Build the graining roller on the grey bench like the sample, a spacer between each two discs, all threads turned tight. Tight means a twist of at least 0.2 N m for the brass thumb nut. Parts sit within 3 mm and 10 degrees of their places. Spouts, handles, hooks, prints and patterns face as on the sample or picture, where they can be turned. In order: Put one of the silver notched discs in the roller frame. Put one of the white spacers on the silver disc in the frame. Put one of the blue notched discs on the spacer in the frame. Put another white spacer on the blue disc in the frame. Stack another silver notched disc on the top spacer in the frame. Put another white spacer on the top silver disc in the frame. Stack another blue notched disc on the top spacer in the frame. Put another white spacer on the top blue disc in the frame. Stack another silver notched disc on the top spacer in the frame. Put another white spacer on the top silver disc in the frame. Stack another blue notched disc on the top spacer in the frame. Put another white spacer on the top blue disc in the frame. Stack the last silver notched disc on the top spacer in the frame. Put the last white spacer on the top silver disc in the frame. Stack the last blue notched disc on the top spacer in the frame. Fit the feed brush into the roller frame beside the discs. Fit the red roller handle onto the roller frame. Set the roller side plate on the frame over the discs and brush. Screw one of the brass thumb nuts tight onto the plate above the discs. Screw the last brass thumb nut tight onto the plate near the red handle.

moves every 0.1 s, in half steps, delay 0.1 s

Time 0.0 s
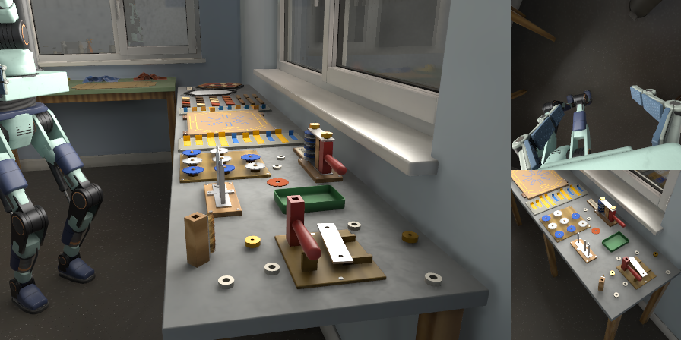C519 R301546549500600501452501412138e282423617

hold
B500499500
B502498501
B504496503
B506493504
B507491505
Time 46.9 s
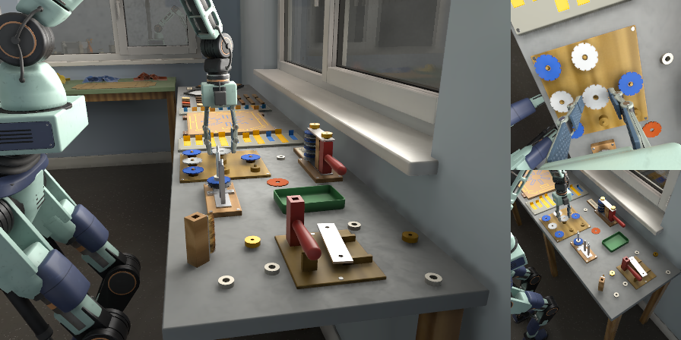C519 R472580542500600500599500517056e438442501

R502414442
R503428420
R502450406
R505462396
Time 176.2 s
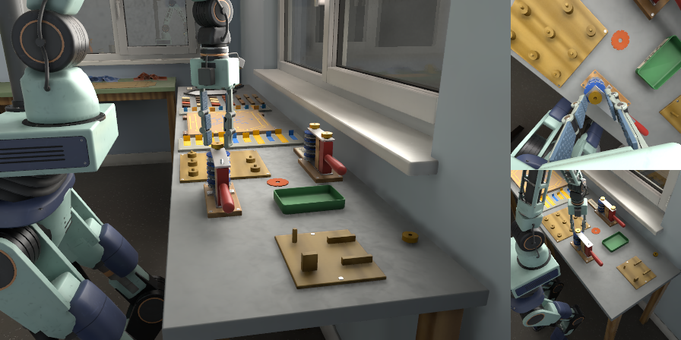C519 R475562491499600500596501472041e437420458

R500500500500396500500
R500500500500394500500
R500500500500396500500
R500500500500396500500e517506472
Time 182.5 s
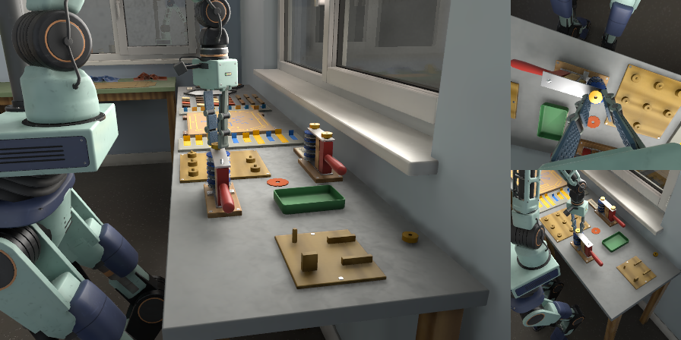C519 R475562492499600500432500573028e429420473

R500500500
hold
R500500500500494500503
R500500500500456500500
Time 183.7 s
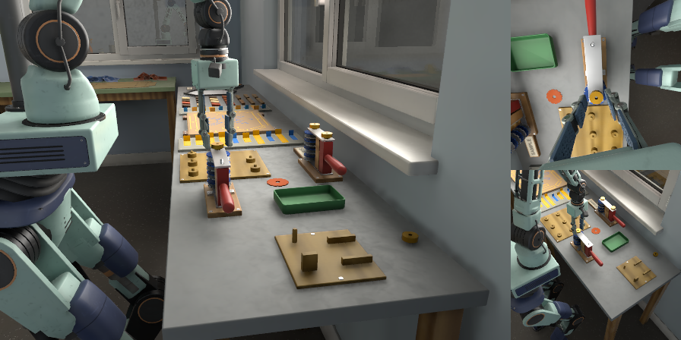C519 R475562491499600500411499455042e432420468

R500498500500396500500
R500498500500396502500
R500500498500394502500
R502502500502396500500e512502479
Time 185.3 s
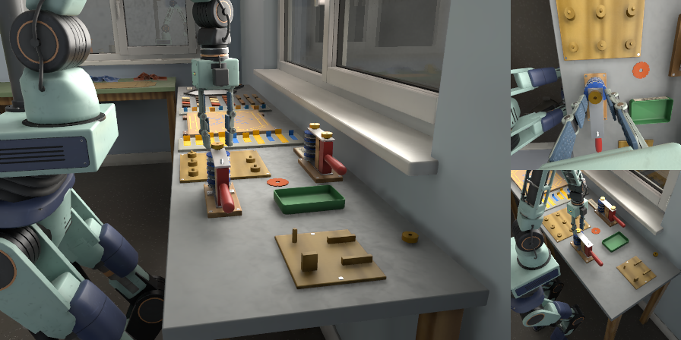C519 R475562491499600499593501538042e439421455

R500500498500396500500e517508470
R500500500500396500500
R500500500500402500500
R500500500500440500500
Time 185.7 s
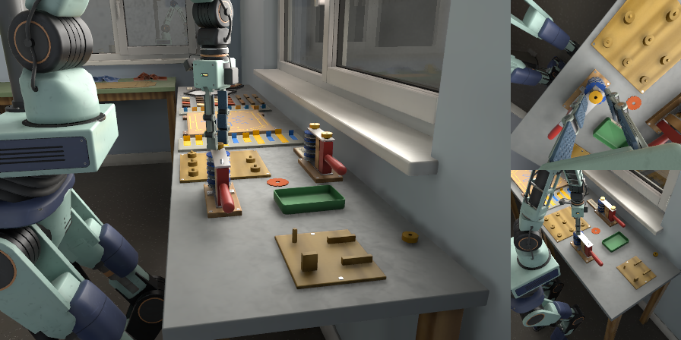C519 R475562491499600500530501595042e443423448

hold
hold
hold
R500500500500500500476
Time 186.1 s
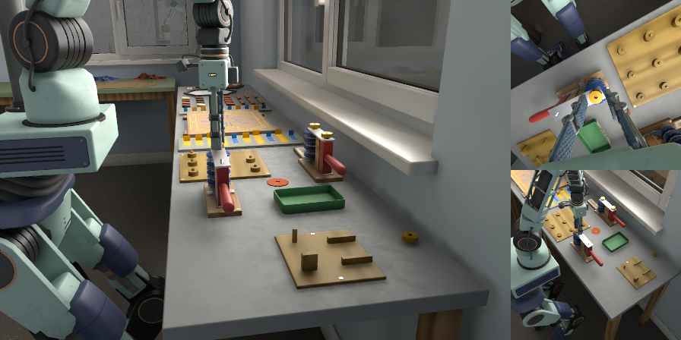C519 R475562491499600500504500600042e444423446

R500500500500508500500
R500500500500544500500
R500500500500582500500
R500500500500600500500
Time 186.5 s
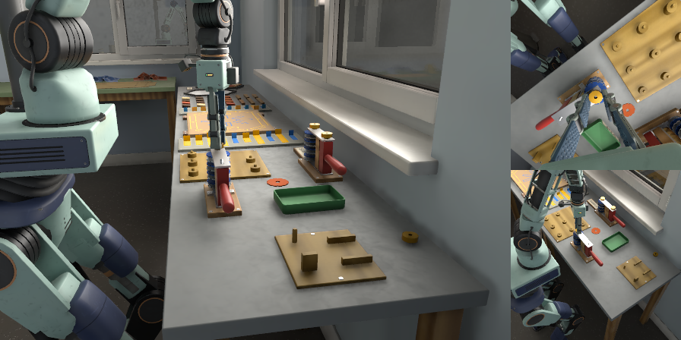C519 R475562491499600500526500597028e444423448

R500500502500604500500
R500500502498602500500
R500500502498606500500
R500500502500606500500
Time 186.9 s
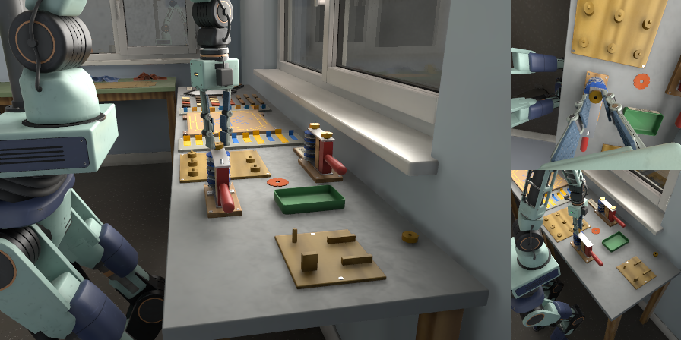C519 R475562491499600500586501551028e440421453

R502500504500598500500
R502500504500576500500
R502500504500550500500
R504500504500536500500
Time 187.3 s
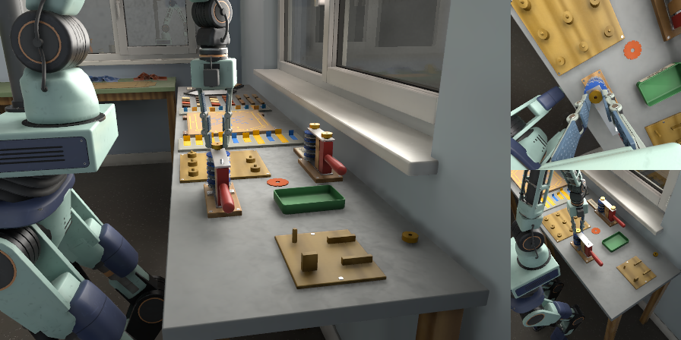C519 R475562491499600500599501489028e437421457

R504500504500534500500
R504500504500534500500
R504500504500538500500
R504500504500562500500
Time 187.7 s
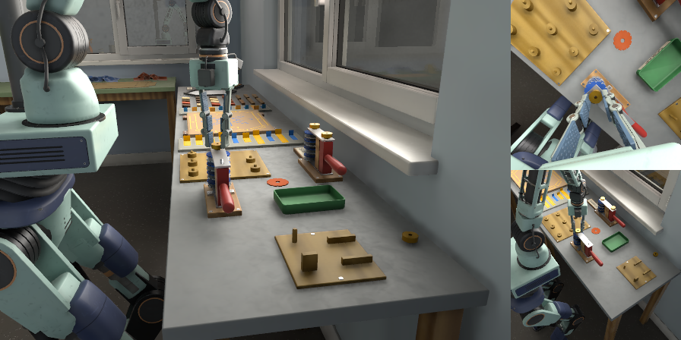C519 R474562491499600500593501463028e437420458

R504500504500590500500
R504500504500602500500
R506500505500604500500
R506500503500604500500
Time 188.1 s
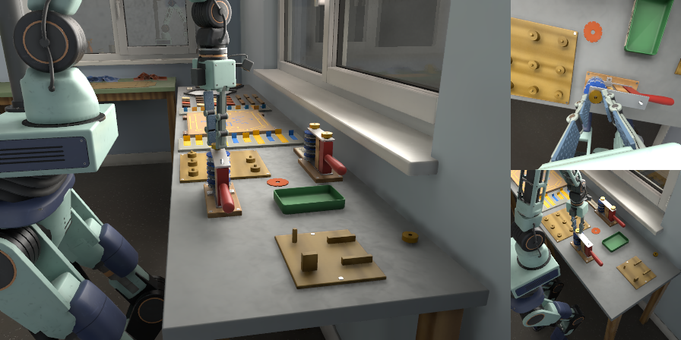C519 R474562491499600500551500414028e435420461

R506500503500606500500
R506500503500606500500
R506500503500604500500
R506500503500604500500
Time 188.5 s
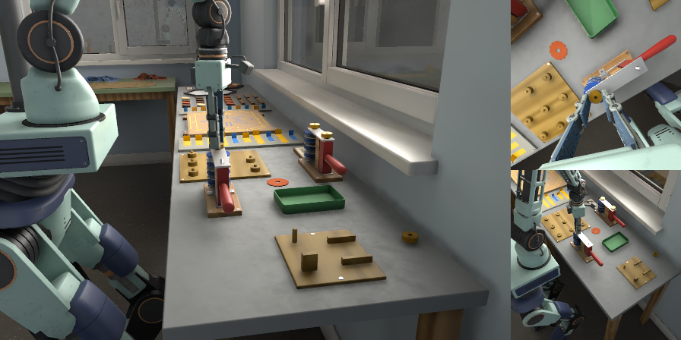C519 R474562491499600500475500403028e433420464

R506500501500604500500
R506500501500606500500
R506500501500606500500
R504500500500604500500
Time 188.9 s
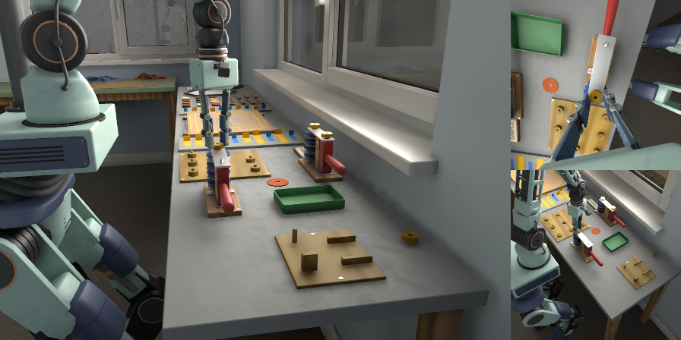C519 R474562492499600500419499441028e432420467

R504500500500606500500
R504500500500604500500
R504500500500604502500
R502500500500602502500
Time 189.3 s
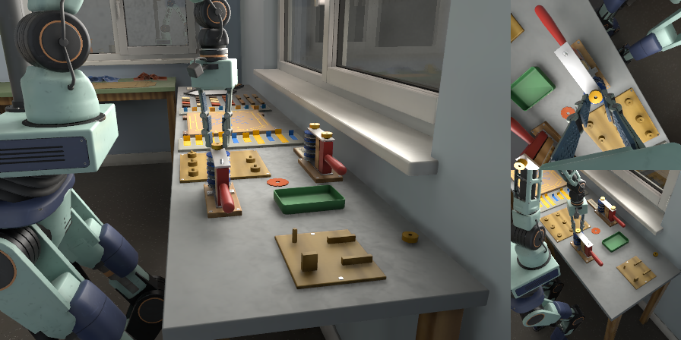C519 R475562492499600500403500525028e430420470

R502500500500598500500
R502500500500560502500
R502500500500524502500
hold
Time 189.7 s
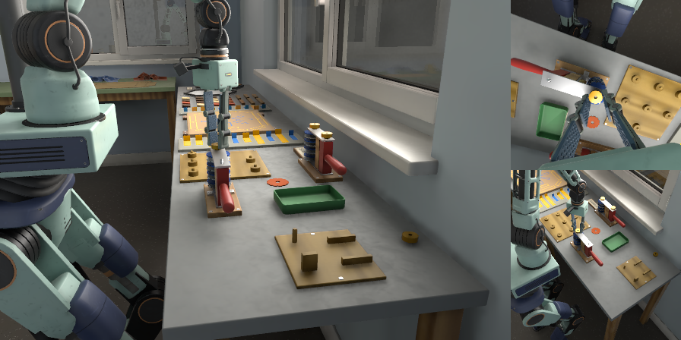C519 R475562492499600500432500573028e429420473

hold
R500500500500498500511
hold
R500500500
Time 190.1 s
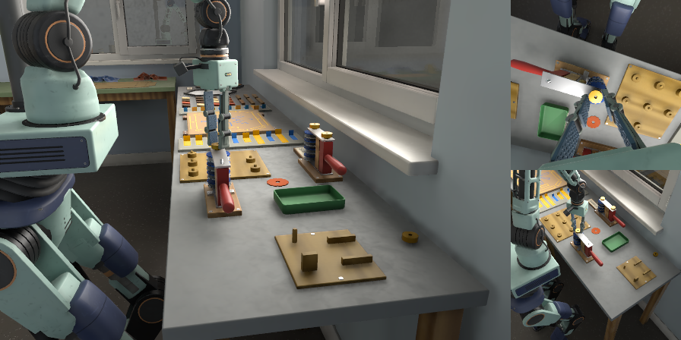C519 R475562492500600500432500574036e429420473

hold
R500500500500492500503
R498500500500456500500
R498500500500418500500
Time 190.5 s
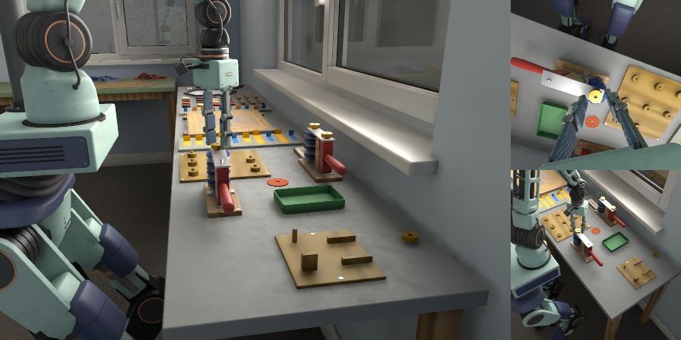C519 R475562492500600500428500569042e429420473

R500500500500400500500
R500500500500394500500
R500500500500396502500
R500500498500396502500
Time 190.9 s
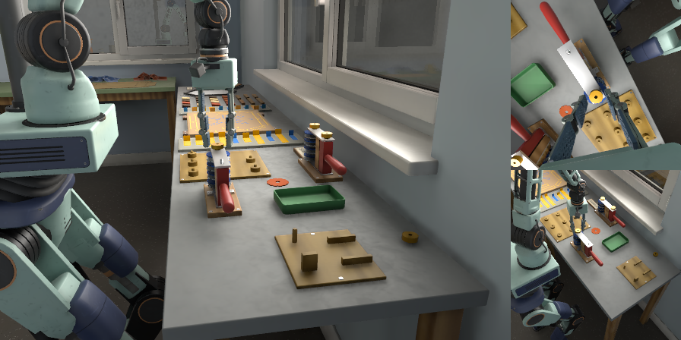C519 R475562492499600500400499501042e430420470

R502500498500394500500
R500500500502398500500
R500500500502396500500
R500500500500396500500
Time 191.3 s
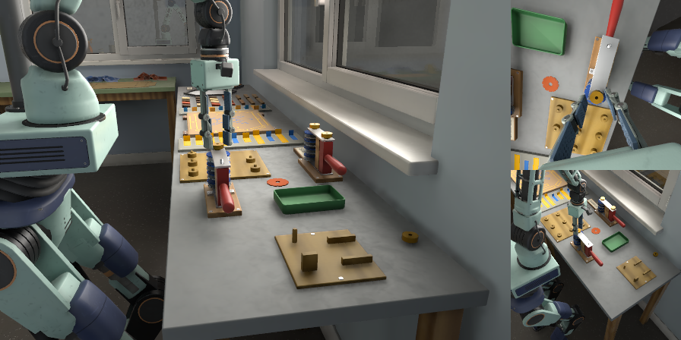C519 R475562492499600500428499430042e432420467

R500500500500396500500
R500500500500396500500
R500500500500394500500
R500500500500396500500e512500479
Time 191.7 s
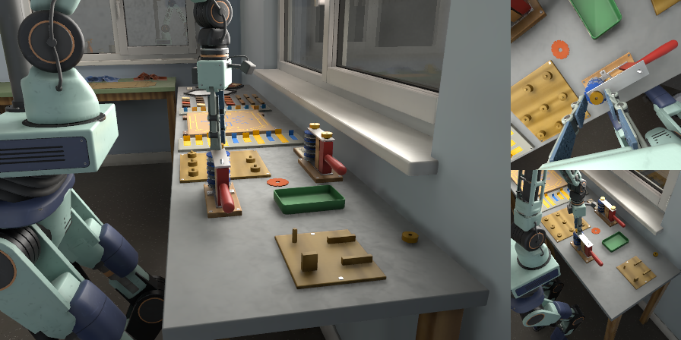C519 R475562491499600500498500400042e434420464

R500500498500394500500
R500500498500394500500
R498500500500394502500
R500500500500396502500
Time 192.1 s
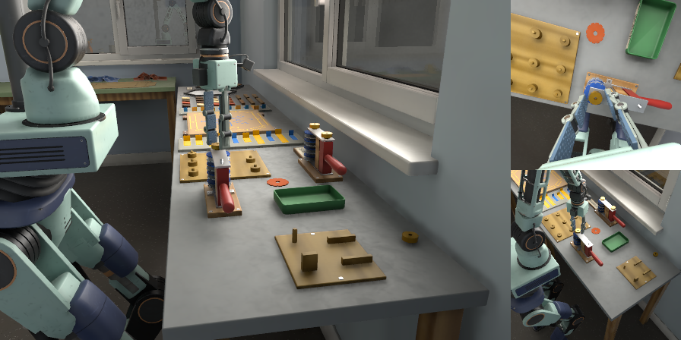C519 R475562491500600500563500422042e436420461

R500500500500398500500
R500500500500396500500
R500500500500394500500
R500500500502396500500
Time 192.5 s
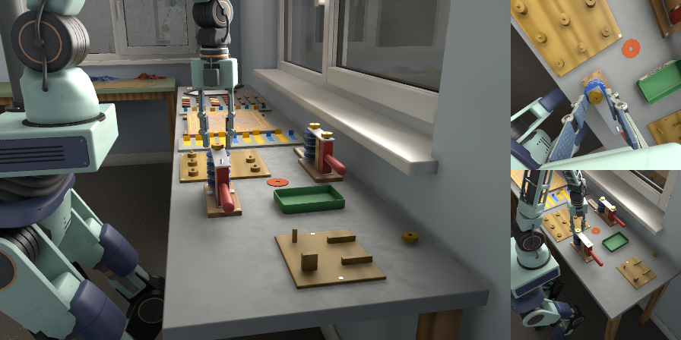C519 R475562491499600499600501498042e438421457

R500500500502396500500
R500500500500394500500
R500500500500396500500
R500500500500404500500
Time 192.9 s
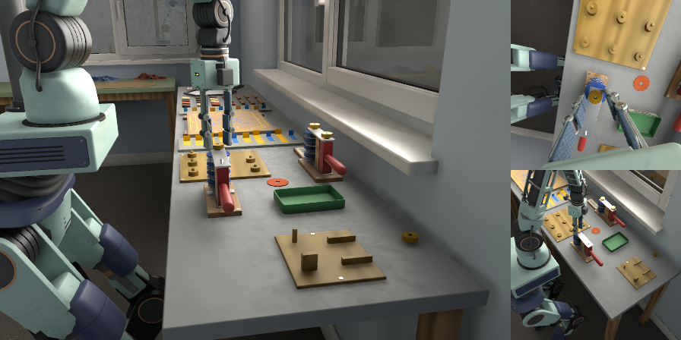C519 R475562491499600500572501570042e440421453

R500500498500438500500
hold
hold
R500500500500500500500
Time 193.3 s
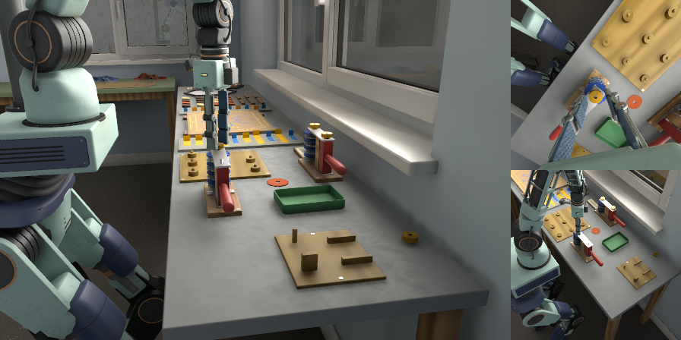C519 R475562491499600499541501591042e442422450

R500500500
R500500500500500500476
hold
R500500500500508500500
R500500500500544500500
R500500502500584500500
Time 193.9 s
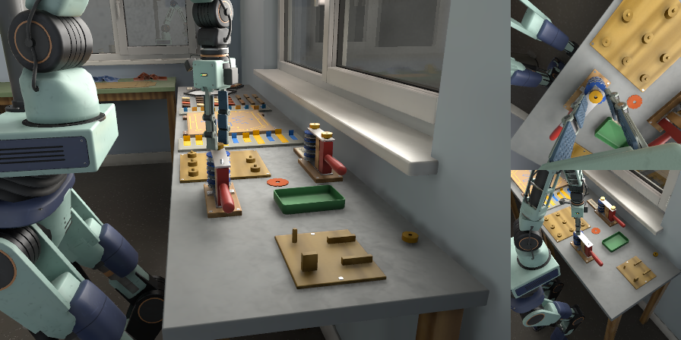C519 R475562491499600499543501590042e442422450

R500500502500600500500
R500500500500602500500
R502500500500604500500
R502500502500604500500
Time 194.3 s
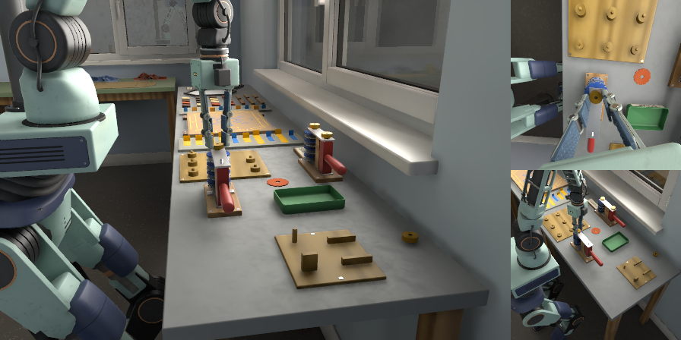C519 R475562491499600500587501550028e439421455

R502500502498606500500
R502500502498604500500
R502500502500604500500
R502500502500598500500
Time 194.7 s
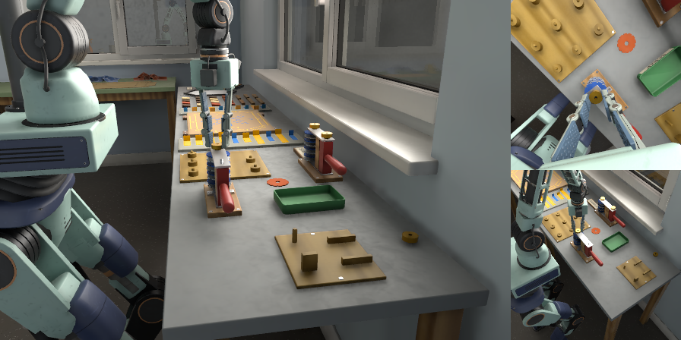C519 R475562491499600500594501465027e437420459

R502500502500574500500
R502500502498548500500
R502500502498538500500
R504500502500536500500
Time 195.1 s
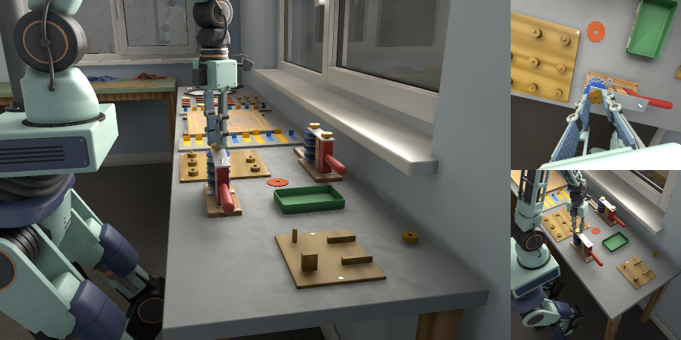C519 R475562491499600500560501420027e436420461

R500500500500486500500
hold
hold
hold
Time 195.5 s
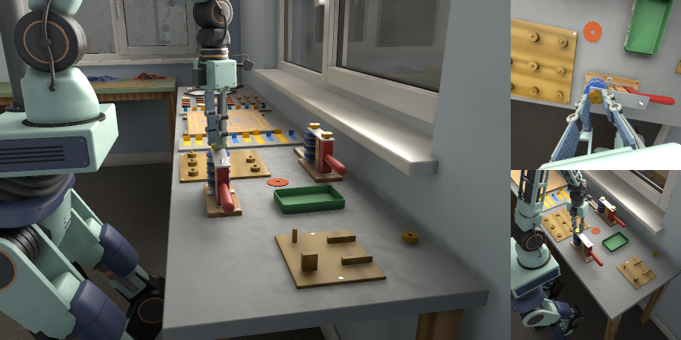C519 R475562491499600500558501418027e435420461

hold
R500500500500514500500
R500500500500526500500
R500500500500520500500
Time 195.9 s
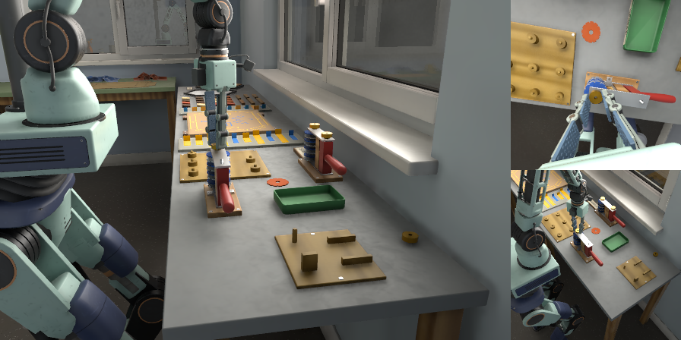C519 R475562491499600500553501415027e435420461

hold
hold
R500500500500514500500
R500500500500526500500
